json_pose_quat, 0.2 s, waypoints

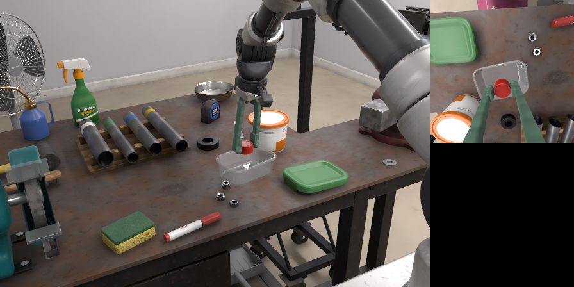R 700 -65 89, 14 2 -99, -14 99 0, 38. Camera -186 434 593, 81 -38 -44, -44 -90 -4
{"arm": {"position": [0.700, -0.065, 0.089], "rotation": [0.073, -0.069, 0.995, 0.005], "gripper": 0.038}}

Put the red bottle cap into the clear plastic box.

{"arm": {"position": [0.701, -0.064, 0.060], "gripper": 0.034}}
